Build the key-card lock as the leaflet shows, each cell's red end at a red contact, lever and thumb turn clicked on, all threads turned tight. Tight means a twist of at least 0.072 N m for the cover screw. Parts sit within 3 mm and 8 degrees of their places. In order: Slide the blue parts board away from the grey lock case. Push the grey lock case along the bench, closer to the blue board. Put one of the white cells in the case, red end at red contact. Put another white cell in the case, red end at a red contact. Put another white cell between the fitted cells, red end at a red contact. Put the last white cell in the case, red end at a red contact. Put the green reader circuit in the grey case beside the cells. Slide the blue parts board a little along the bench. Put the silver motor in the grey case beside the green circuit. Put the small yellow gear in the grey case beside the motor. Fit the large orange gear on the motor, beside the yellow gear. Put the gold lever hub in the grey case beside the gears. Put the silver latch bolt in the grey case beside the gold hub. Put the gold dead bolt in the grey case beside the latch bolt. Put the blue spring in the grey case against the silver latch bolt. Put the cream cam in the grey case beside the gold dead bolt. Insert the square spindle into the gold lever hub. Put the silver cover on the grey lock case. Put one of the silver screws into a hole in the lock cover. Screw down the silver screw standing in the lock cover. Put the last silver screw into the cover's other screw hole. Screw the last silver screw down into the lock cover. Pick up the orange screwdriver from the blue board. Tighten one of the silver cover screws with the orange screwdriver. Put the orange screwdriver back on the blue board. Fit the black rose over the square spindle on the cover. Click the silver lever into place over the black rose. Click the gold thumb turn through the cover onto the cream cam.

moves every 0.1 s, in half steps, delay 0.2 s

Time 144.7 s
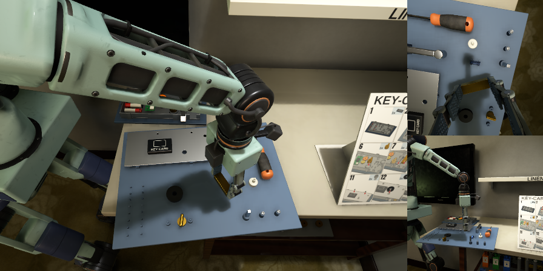C554 R517631313500600499548499412058e446518284

R465500625502528500500e515480567
R465500625500528500500e515486567
R465500625500528500500
R465500627502528500500
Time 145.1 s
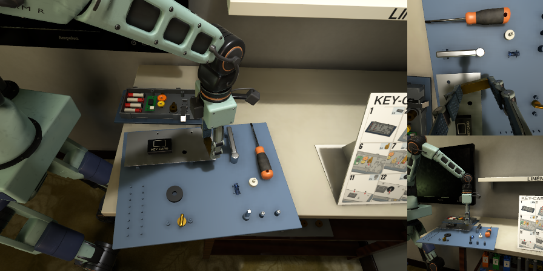C554 R509632341500600499529499404058e449513298

R465500623502528500500
R469500611502526500500
R474502595500522500500e514506555
R481512561500514500500
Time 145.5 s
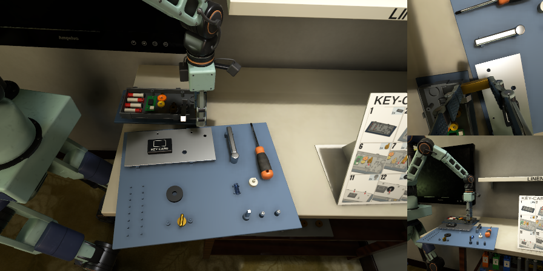C554 R501632368500600499508499400058e453511314

R491522532502506500500
R498516510
hold
hold
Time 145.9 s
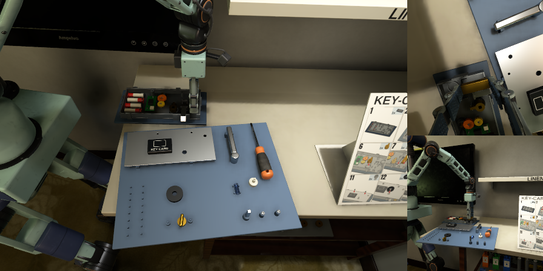C554 R498635380500600499499499400058e456514324

hold
R498506500
R496510500
R496510500500500498500
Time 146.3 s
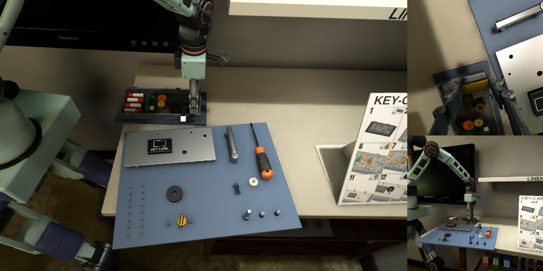C554 R498636380500600499499499400058e456514324

hold
R500504500
R500508500
hold
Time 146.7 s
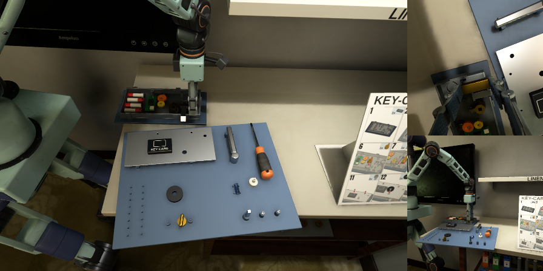C554 R498638380501600499499499400058e456514324

hold
hold
R500512500
R500524500
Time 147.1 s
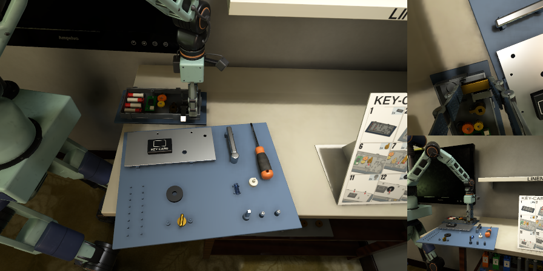C554 R498639380501600499499499400058e457514325

R500522500
R500510500
hold
hold
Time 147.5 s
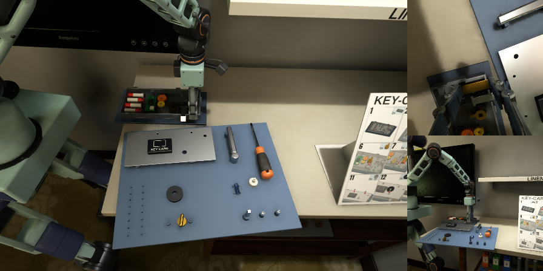C554 R498643380501600499499499400058e459516326

R500502500500500500510
R500502500500500500504
hold
hold
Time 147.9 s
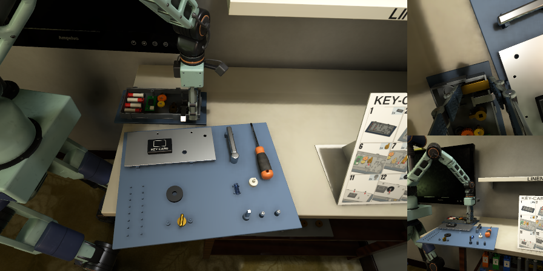C554 R498643380501600499499499400066e459516326

hold
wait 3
R500468498
R502440494500496500500
R511444474500482496500
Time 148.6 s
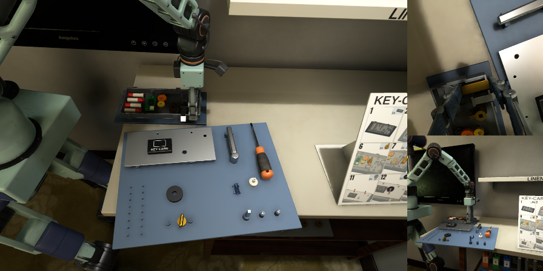C554 R498643380501600499499499400063e459516326

R524470449500464494460
R537488419502442490460e483494423
R548494398505426486460e482502399
R551498386509420484465e481512385
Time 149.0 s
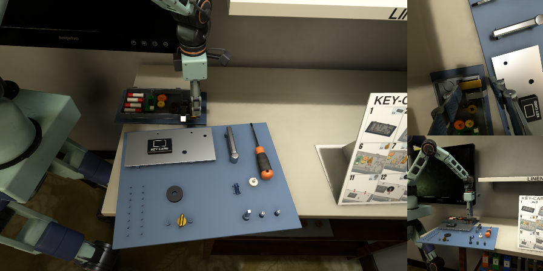C554 R500633374504600500513499401063e453511320

R553500386511418486500e479530371
R553500386511418486500e482554363
R553498384510416488500e484578359
R553498386512416491500e487600367
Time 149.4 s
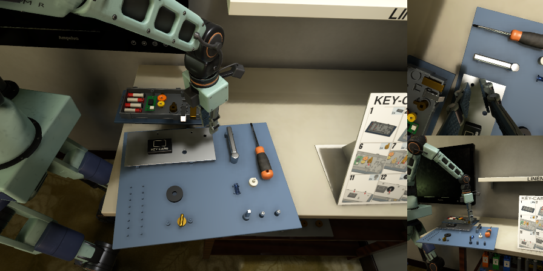C554 R511632351511599511566501425021e449514294

R551500388514418493500
R544502398514426497500
R537504417510438498500
R522518451506462498500
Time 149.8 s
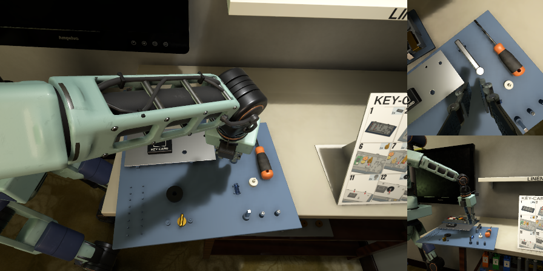C554 R522631325506596527598500479021e446535266

R511528478502482498500
R502520494498492500500
R500508500
hold
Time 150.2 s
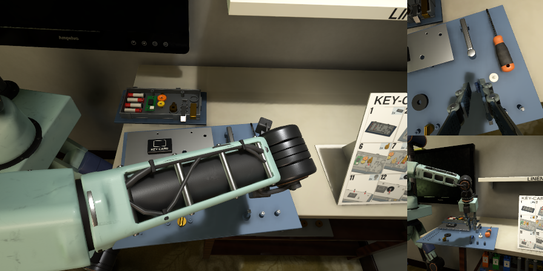C554 R527635313497594534600500510021e449549260

hold
R500514500
R500530500502502500500
R500540500
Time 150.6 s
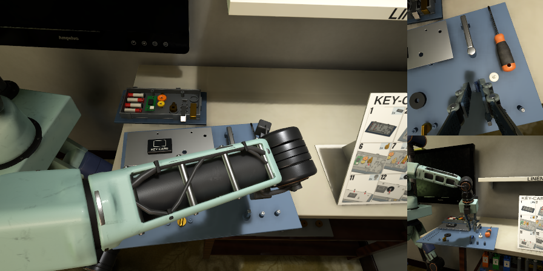C554 R527636313496594533599500511021e450549261

R502540498
R502530500e506522496
R500518500
hold
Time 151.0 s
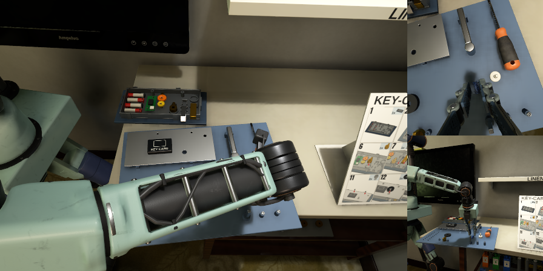C554 R528643312496594534599500511021e451553260

hold
R500500500
R500500500500500500488
hold
hold
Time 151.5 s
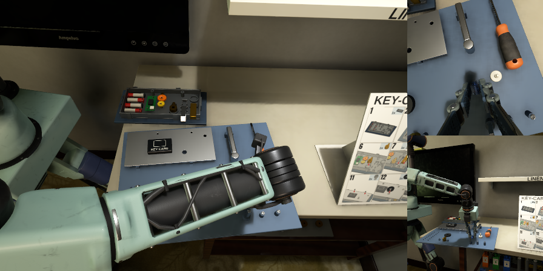C554 R528646312497594534599500511021e451555260

hold
hold
hold
R500474500
R498452504
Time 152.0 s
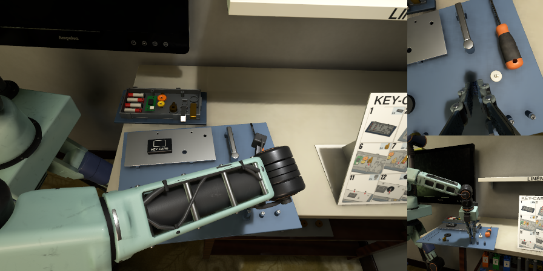C554 R528646312496594534599500511011e451555260

R489454518
R480470539500502500500
R465482571500504500500
R452492596500504500500e499468516
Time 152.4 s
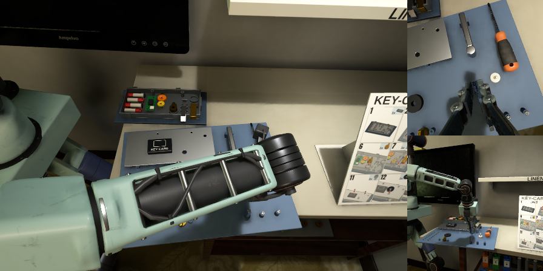C554 R527638314497594534599500510011e450550260

R445494610500504500500e503468522
R445494612500504500500e509464530
R443494612500506500500e512462537
R443494612502506500500e516462543
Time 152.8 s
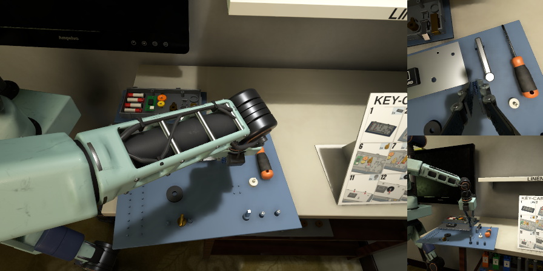C554 R517636334498594533600499507011e449543264

R441494612502504500500e520460553
R443494614502504500500e521460561
R443494612500506500500e523464569
R445494608500506502500e523466573
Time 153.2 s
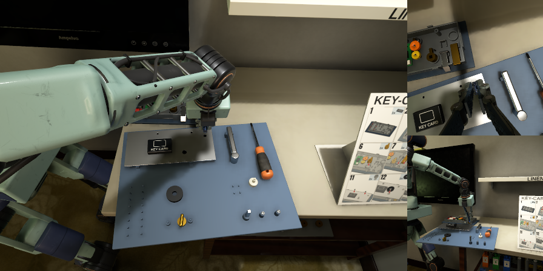C554 R505634358500594533600499503011e453533274

R452496596502504500500
R461500576502504500500
R476514547
R491528522
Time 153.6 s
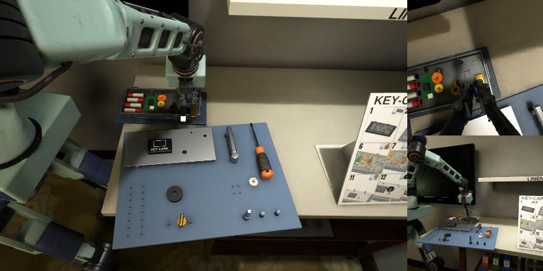C554 R493633382502594533600498499011e457525291

R498522504
R500508500
hold
hold
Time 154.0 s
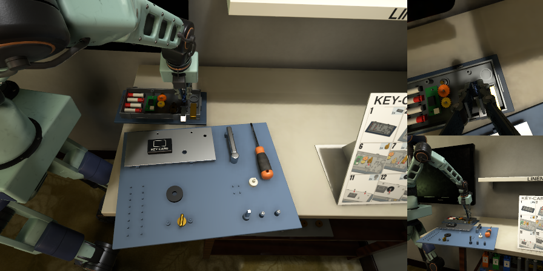C554 R490638389502594533600499498011e460524297

hold
R500508498
R500514498502498500500
R500514498
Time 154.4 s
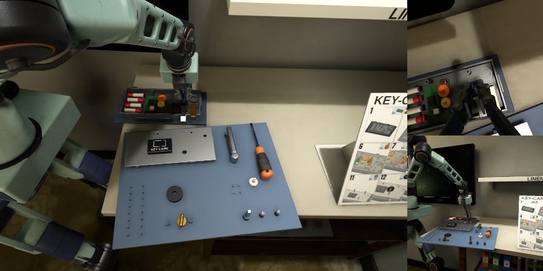C554 R490638389502594533600498498011e460524297

R500512498
R500508498
R500502496
R500500496
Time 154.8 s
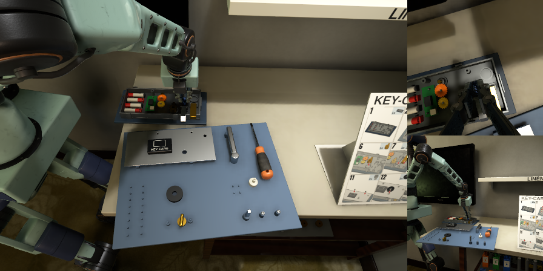C554 R490641388502594534600499499011e461526297

R500502498
R500508500
R500512500
R500512500
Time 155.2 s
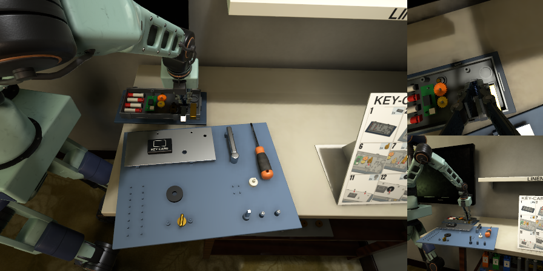C554 R490641388502594534600499499011e461526297

R500508500
hold
hold
R500500500500500502504
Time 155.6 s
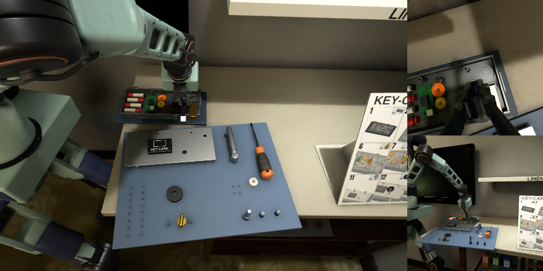C554 R490643388502594534600499499011e462527297

hold
hold
hold
hold
hold
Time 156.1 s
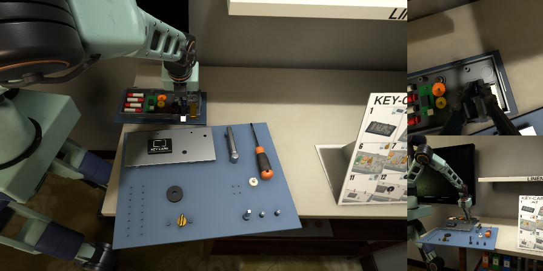C554 R490643387501594534600500499015e462527297

R502470500
R504444496500500498503e477482481
R515452477496502500500
R532474455492502500500
R551486430490500502500
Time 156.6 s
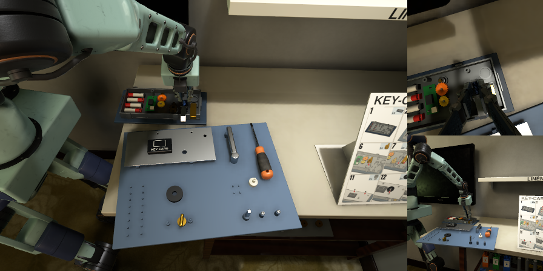C554 R490637387502594534600499499018e460525295

R562494410488500502500
R568496403486502501500
R572496401484502499500e495514474
R572496399484502499500
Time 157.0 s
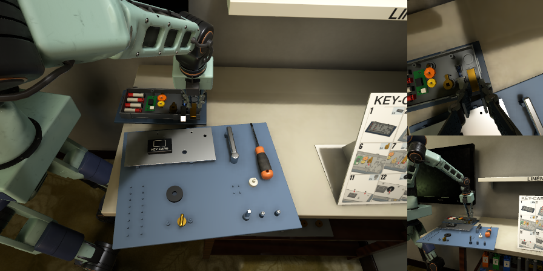C554 R500633373501596527600499498018e457526288

R570496401484502499500
R570496403484502499500
R570496401484502499500
R572496399484502499500e512520495
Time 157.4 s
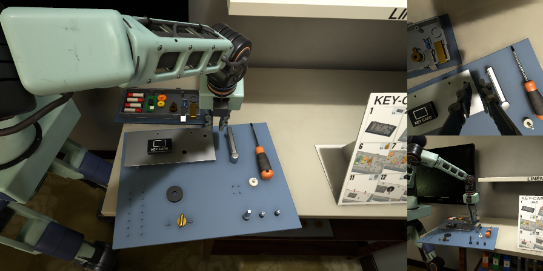C554 R516632350501599516600500497018e456529283

R570496403484502499500e516524499
R562496414486502499500e518522505
R551498428488502500500
R534510455492502500500
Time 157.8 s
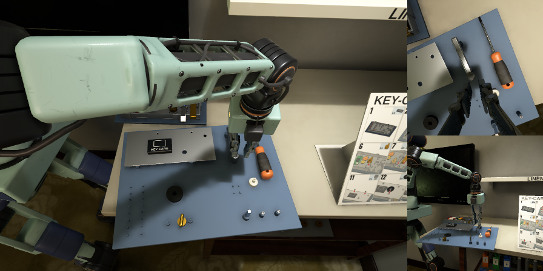C554 R531631328500600506600500495018e459534282

R517522479
R506518494
R500506498498500498500
R500500502
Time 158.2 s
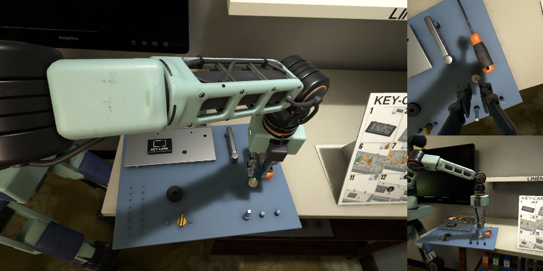C554 R539633317499600500600501494018e462538283

hold
R500502502
R500514502
R500528502
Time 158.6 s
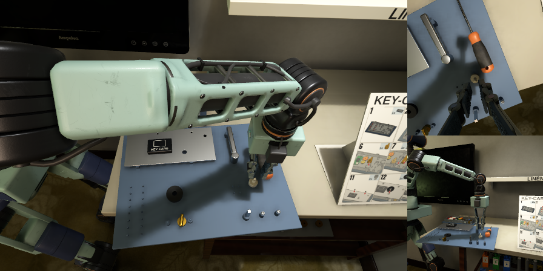C554 R539634317500600499600500494018e462538283

R500540502
R500540502
R500532500
R500518500
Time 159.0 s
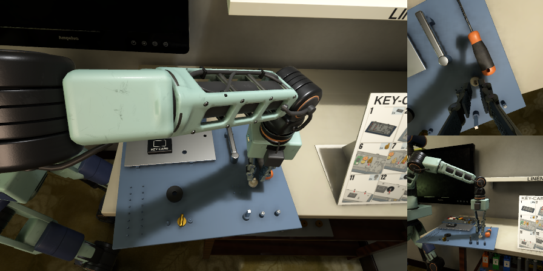C554 R539639318500600499600500494018e464540283

hold
hold
R500500500500500500489
hold
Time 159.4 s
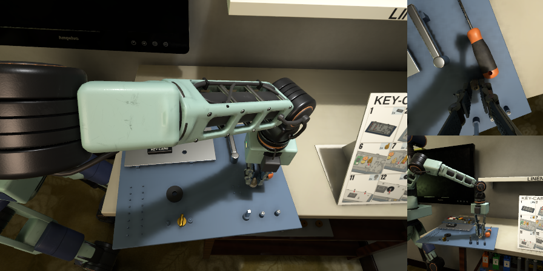C554 R539644318500600499600500494018e465542283

hold
hold
hold
R500500500500500500497
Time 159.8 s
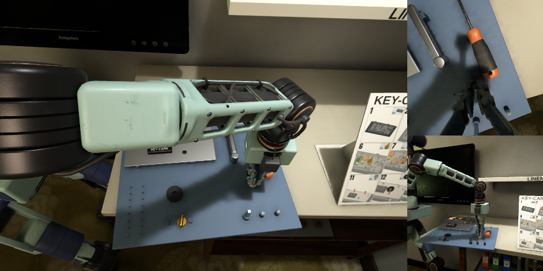C554 R539644318500600499600500494008e465542283

hold
hold
R500476500
R498454502500502500500e490482498
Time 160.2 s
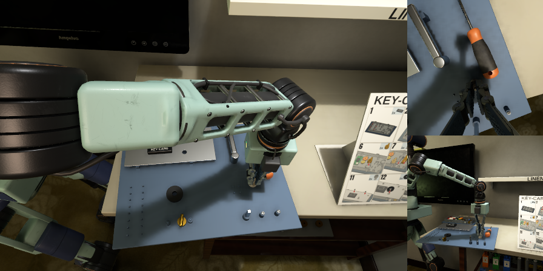C554 R539644318500600499600500494007e465542283

R489448514500508500500
R475456529500516500500
R454472554500530500500
R431488577502542500500
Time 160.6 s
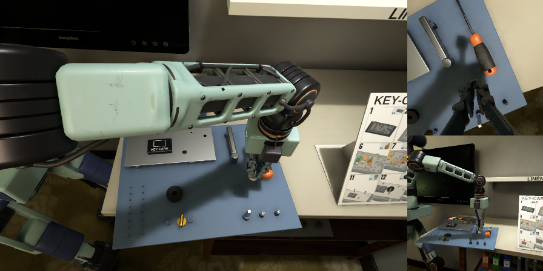C554 R537635320500600499599499490007e463539283

R420496589500550502500
R416496595500554502500e484450543
R416498597502554502500
R418498595502554502500
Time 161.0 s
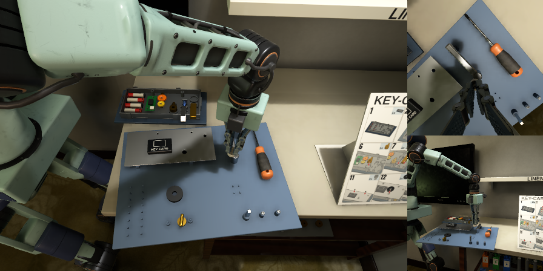C554 R522632337501600499591499458007e458527289

R420496595500554502500
R424496597500552502500
R442496604502552502500e501482568
R465496611502552502500e513498573
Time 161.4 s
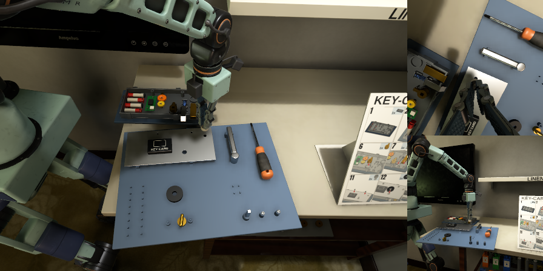C554 R504631358501600498566498425007e454516302

R487498618502552502500e523510581
R501498618500550500500e527520583
R504508592500538500500
R503522562502526500500
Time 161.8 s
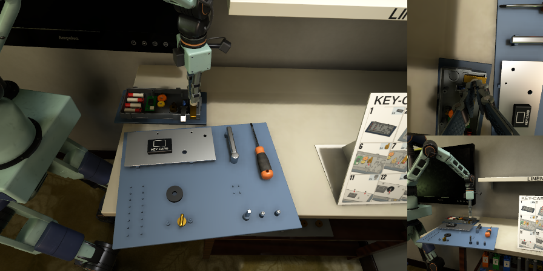C554 R498631383500600499532499405007e456514320

R503534530502514500500
R502540510
R500526500
hold
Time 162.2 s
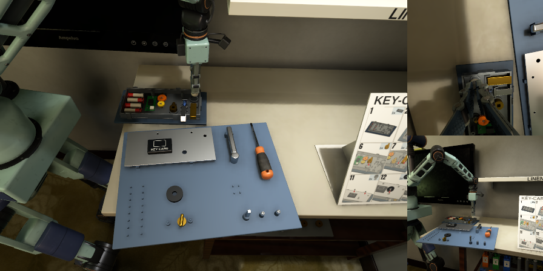C554 R499636395499600498516498401007e461519332

R500500498
hold
R500502500
R496506500
R494510500
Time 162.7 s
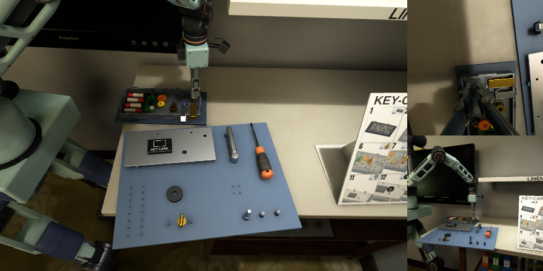C554 R499639395500600499516499401007e462521332

hold
R500504500
R500506498
R500508500
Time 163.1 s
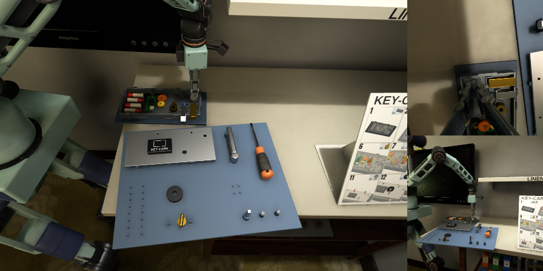C554 R498640395500600499516499401007e463521333

R500506500
R500506500
hold
hold
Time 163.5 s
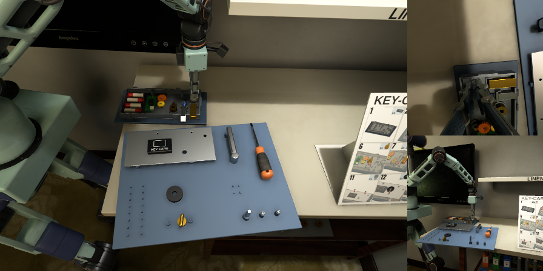C554 R498641395500600499516499401007e463522333

R500502500500500500507
hold
hold
hold
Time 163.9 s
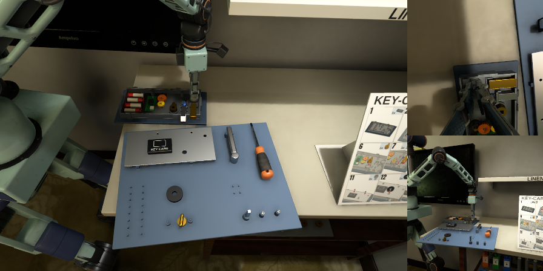C554 R498642395500600499516499401009e463522333

hold
hold
R500472500
R500446496500500498503
R503444480
